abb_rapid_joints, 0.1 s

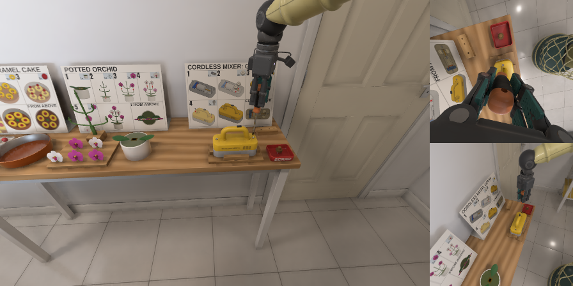R joints 148 10 33 91 -27 -67 143, 754 -44 245, 2 1 -100, -95 31 -1, 30. Torso joints 503. Camera 136 14 515, 78 12 -61, 16 -99 0
MoveAbsJ [148.4,10.4,32.7,90.9,-26.7,-67.3,143.3], vmax, fine, tool0;
g_MoveTo 30.3;
Set_torso [503.5];

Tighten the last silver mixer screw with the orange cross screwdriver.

MoveAbsJ [145.5,14.3,38.6,90.4,-33.1,-70.5,123.0], vmax, fine, tool0;
g_MoveTo 21.3;
